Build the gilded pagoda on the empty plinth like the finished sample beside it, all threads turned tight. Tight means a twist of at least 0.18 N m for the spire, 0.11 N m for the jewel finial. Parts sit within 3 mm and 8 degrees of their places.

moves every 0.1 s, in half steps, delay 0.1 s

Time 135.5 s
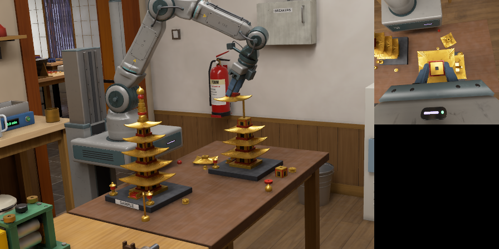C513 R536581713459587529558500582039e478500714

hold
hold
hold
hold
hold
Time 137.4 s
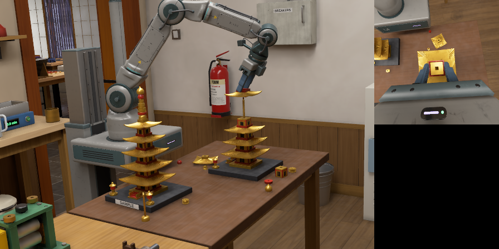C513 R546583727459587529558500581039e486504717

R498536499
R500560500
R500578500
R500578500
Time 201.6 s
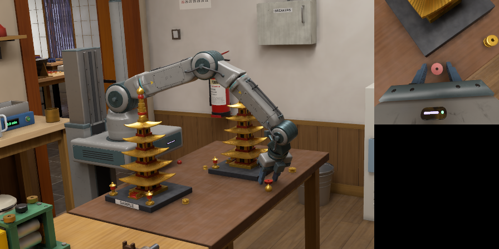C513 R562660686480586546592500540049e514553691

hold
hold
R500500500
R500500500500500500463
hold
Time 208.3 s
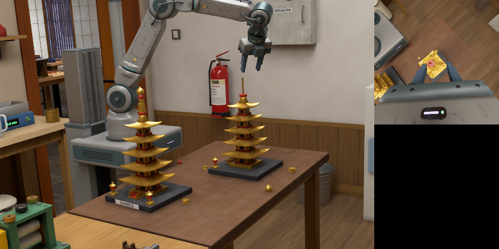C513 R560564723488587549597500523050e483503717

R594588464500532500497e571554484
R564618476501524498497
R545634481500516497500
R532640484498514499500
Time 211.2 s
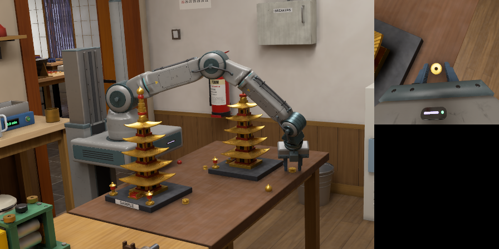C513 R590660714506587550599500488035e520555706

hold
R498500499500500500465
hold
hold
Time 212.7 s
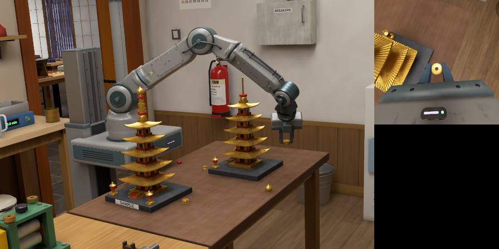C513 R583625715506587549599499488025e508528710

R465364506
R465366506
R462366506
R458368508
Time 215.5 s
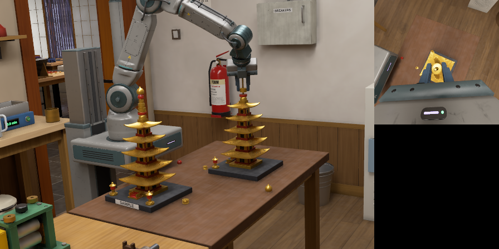C513 R547584728506587550599500489025e468494722

hold
hold
hold
R500498500500500500523
hold
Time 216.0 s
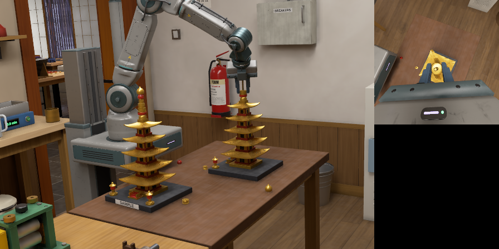C513 R547584728506587550599500489029e468494722

R500500500
hold
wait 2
R500480500
R500456500
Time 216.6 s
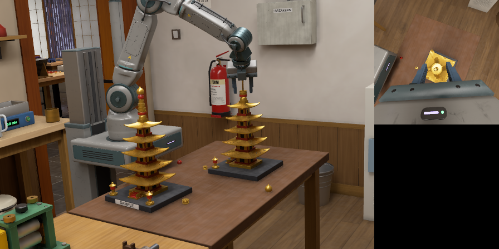C513 R547584728506587550599500489048e467494722

R500432500
R495428496
R480458474500496500500
R463500446500490500500
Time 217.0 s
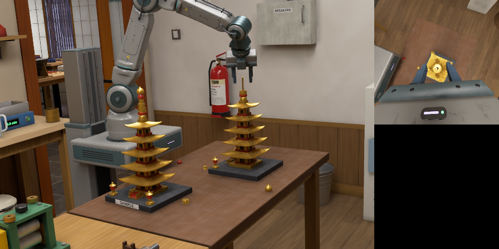C513 R547571728506587549599500489048e462492723

R447546424502486501500
R441576416502484501500
R436590413499484502500
R437590411499484502497
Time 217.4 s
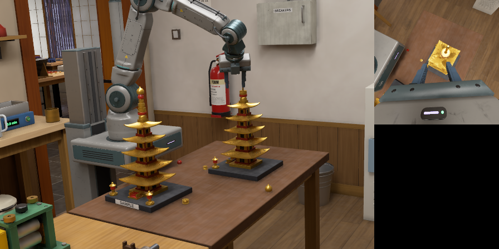C513 R536582712501586550600500499048e464493718

R437590411500484500500
R437592411500484500500
R436592413499484502500e538528454
R436590413499484502500e542534449
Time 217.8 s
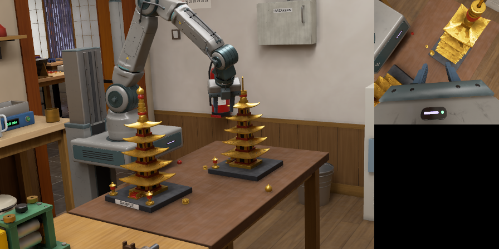C513 R523600694495586550600500510045e471498708

R437590411500484500500
R437590411500484500500
R437590411497484500500
R437590414497482500500
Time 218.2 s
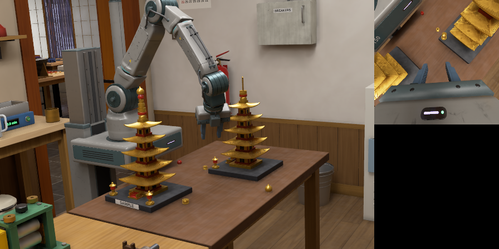C513 R510619676489586550598500521045e479507694

R437590411498484499500
R439588412500484500500
R441584416499484502500
R447578424499486502497
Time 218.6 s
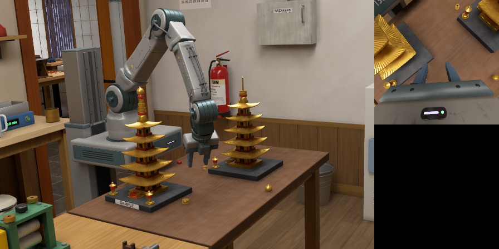C513 R497638658484586548595500532045e483521679

R456562439498490499500
R467546454498492499500
R483524477
hold
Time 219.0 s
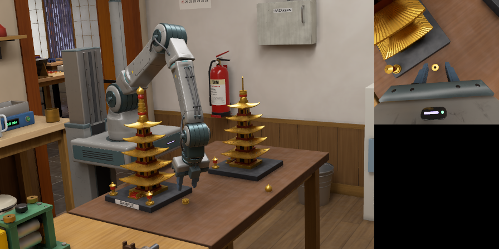C513 R488650646481586546592500539042e483529670

R501500498
hold
hold
hold
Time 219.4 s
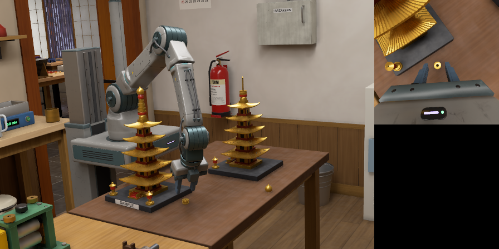C513 R488650645481587546592500539042e483529670

R498520509
R496540515
R497550513
R498544506
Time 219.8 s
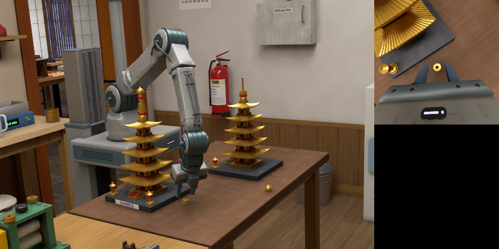C513 R488657647481587546592500539042e484533668

R499528502
hold
hold
R500498500500498500488
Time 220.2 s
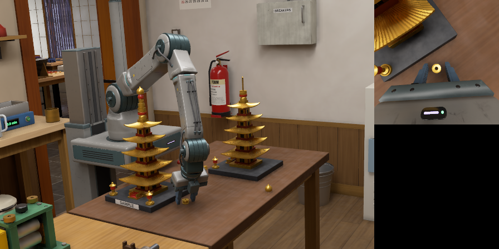C513 R488660648481587546592500539042e485535667

hold
R500500500500500500500
hold
R498500499500500500470
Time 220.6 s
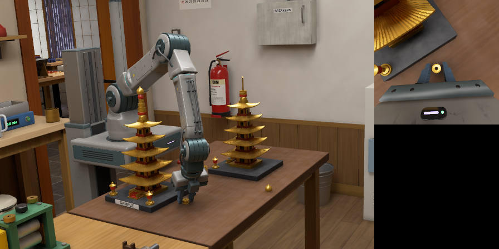C513 R488660648480587546592500540030e485535667

R500500500
R500500500
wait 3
R500482500
R504460505
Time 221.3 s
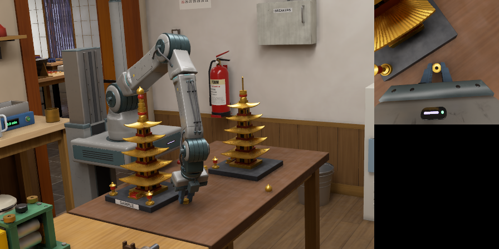C513 R488659648480587546592500540021e485535667

R517432523
R536414545
R552406563
R558406575
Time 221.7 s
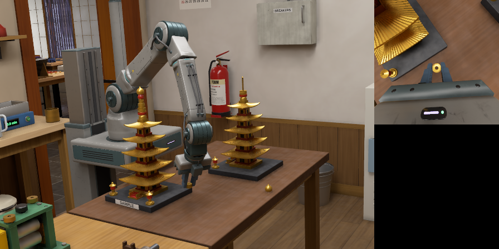C513 R494643655480587545592500540021e484522678

R561406578
R561404578
R561406578
R560406579
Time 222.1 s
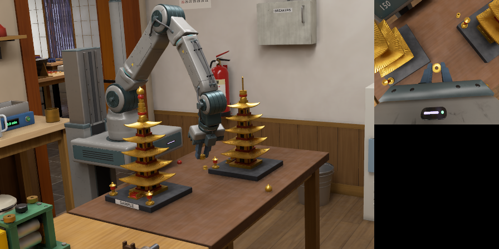C513 R507623672480587545592500540021e481509694

R561406578
R563406576
R564406577
R563406579
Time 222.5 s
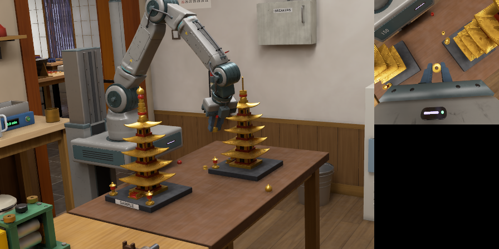C513 R520604688480587545592500540021e476501706

R561406578
R561406578
R561406578
R561406578
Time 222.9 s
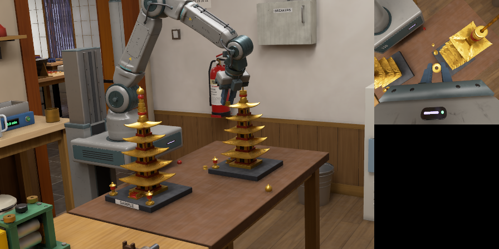C513 R532584704480587545592500540021e472497714

R559410574
R554420567
R544436554
R532452540
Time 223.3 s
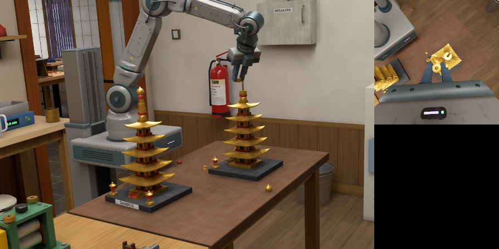C513 R543568718480587545592500540021e474497719

R517474521
R505492506501502498500
R500500500
hold
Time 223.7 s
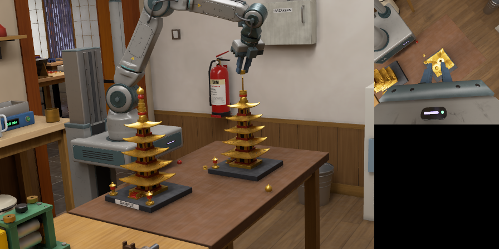C513 R545564721481587546592500539021e474497719

R500500503
R500500513
R502502524
R504506534
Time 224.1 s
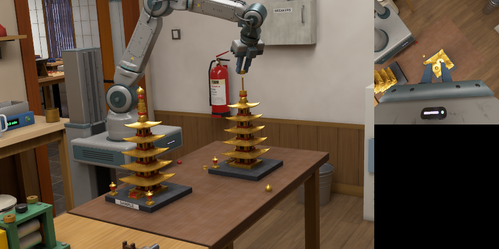C513 R546564723481587546592500539021e474497720

R504510534
R501510521
R500512507
R500524500
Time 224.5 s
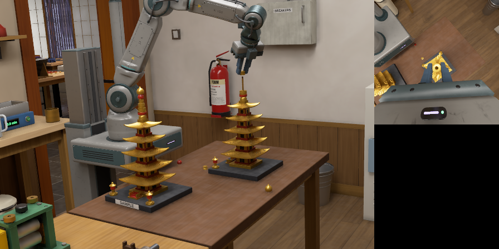C513 R546566728481587546592500539021e474497722

R501538498
R500552500
R498560499
R498550499
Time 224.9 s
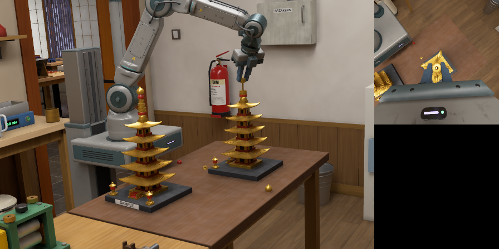C513 R546576728481587546592500539021e476498721

R500532500
R500514500
hold
hold
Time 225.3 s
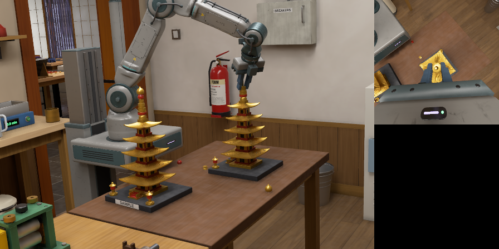C513 R546581728481587546592499539021e477499721

R500500500499500502522
hold
R500500500
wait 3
R500484500
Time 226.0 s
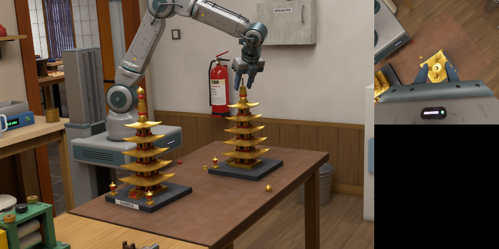C513 R546581728480587546592500539043e477499721

R500466500
R500446500
R493436500
R464442500
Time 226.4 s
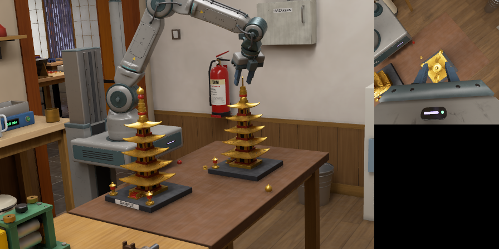C513 R546573728480587546592500539043e474497721

R429456504
R404476504
R398490505
R419500503
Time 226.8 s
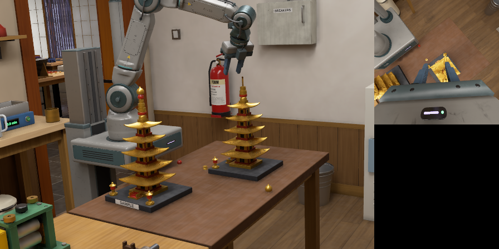C513 R531565728481587546592500539043e458491724

R446500501
R476502499
hold
R500500500
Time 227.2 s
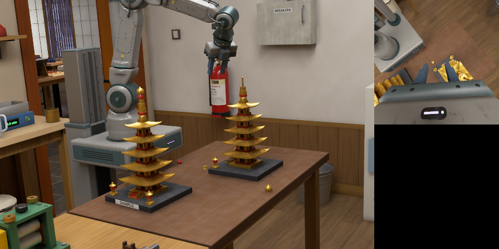C513 R522565729480587546592500539043e452489726

hold
B499500500
B490500500
B475500500
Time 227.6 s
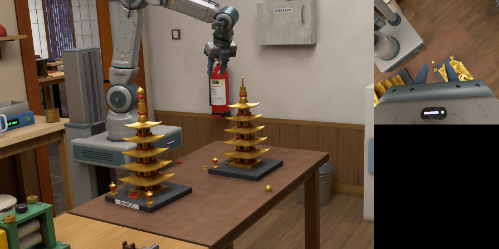C513 R521565729480587546592500539043e451489726

B462500500
B459500500
B468500500
B484500500
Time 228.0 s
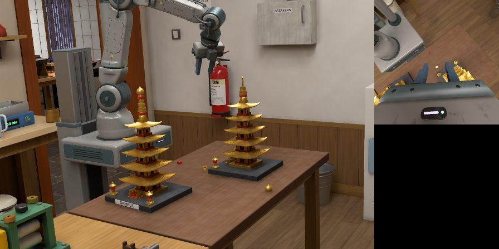C513 R508565738480587546592500539043e439489735

hold
hold
hold
hold
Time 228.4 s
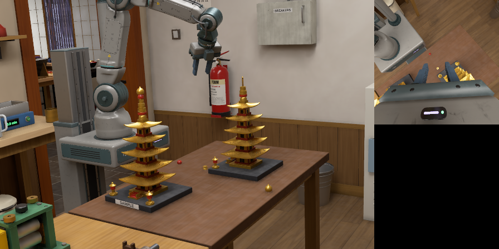C513 R508565738480587546592500539043e438489735

hold
hold
R498504499502484501500
R497510500503466502500
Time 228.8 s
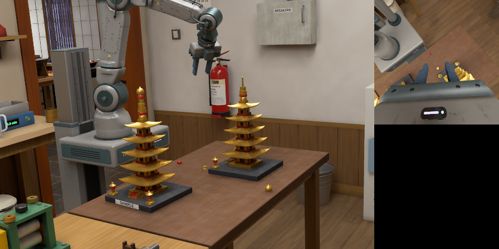C513 R507565738478587545590500543043e439489735

R498518499505444504500
R497522500505428504500
R496522499505420506500
R497524498504420508497
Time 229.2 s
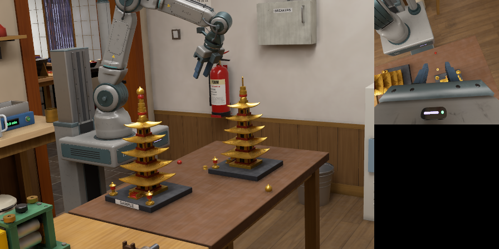C513 R507569738457584533561500579043e449492734

R497526498504420508500
R497530498502420507500
R495540496501420508500
R498554496501422508500
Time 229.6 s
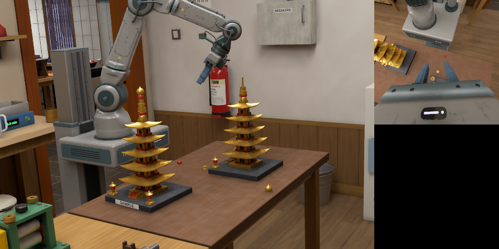C513 R506576737441581505509501600040e458496735

R501576496500422507500
R499594494498422506500
R500612497497424508500
R500626497495428506500
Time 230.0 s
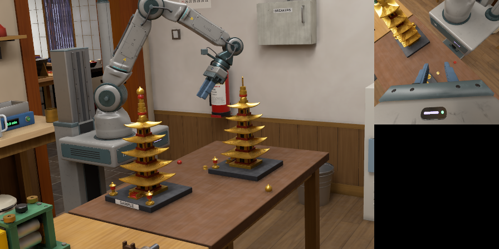C513 R506595736443577471455500589040e467501739

R501634498496430505500
R501634498496430505500
R501634498495430504500
R501632498496432502500
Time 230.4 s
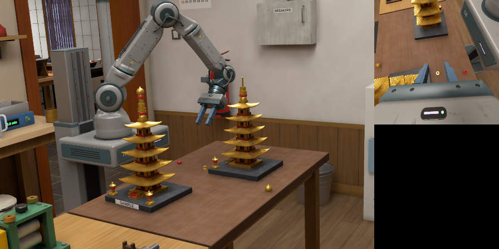C513 R506623736462574444418500557040e480510745

R503626500496436502500
R503616500496440502500
R502588501497454500500
R500556500498470499500
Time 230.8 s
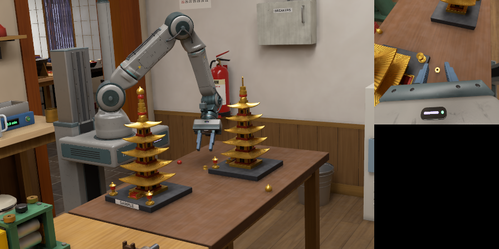C513 R507646736486571431402499519040e491522755

R500526497498484499500
hold
hold
R500498500
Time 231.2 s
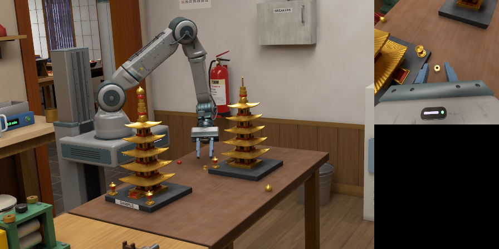C513 R507650736492571430401500511040e492525757

hold
hold
R499510494
R500520487
R499534484
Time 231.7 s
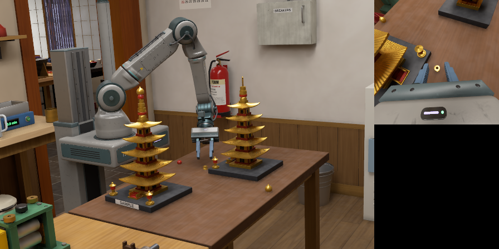C513 R507652734492571430401500512040e493526757

R500540487
R499536492
R500528497
hold
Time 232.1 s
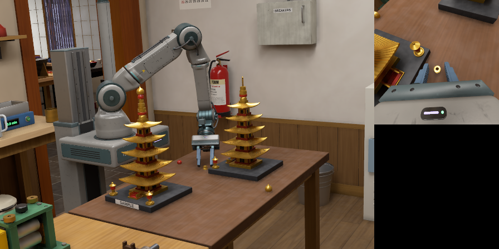C513 R507659733492571430401500512040e497532758

R500504500
hold
R498500499500500500485
hold
hold
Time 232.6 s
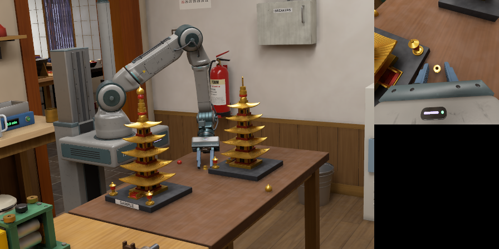C513 R507660733492571430401500512025e497532758

R500500500
R500500500500500500475
hold
hold
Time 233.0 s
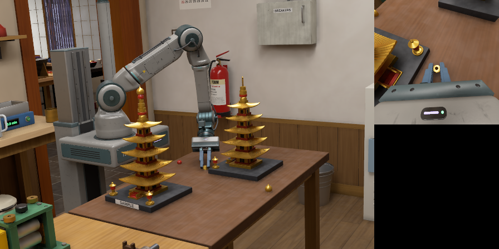C513 R507660733492571430401500512016e497532758

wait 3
R500480500
R503456500
R511424496
R518398493
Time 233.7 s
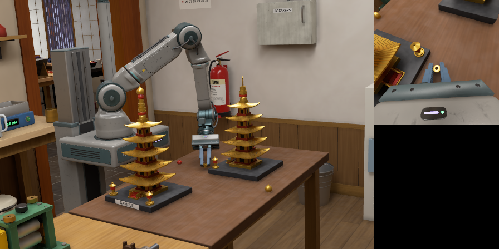C513 R507654733492571430401500512016e493525756

R527378491
R531370489
R534368488
R535366487
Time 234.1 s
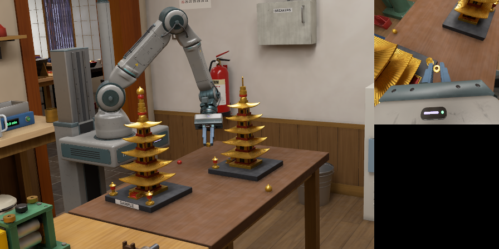C513 R513629731492571430401500512016e478508749

R535366487498500499500
R537366488
R539366489
R543368487
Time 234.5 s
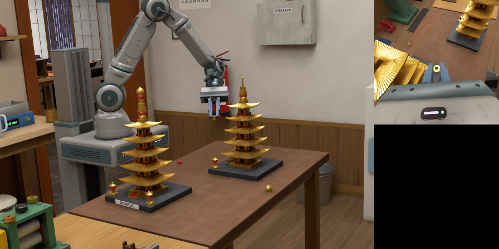C513 R520601728492571430401501512016e463498745

R555376481
R568384477
R584398473
R590412471
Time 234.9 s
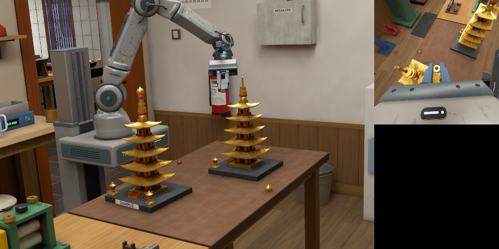C513 R532576725492571430401500512016e461497743

R578438474
R556464480
R529484489
hold
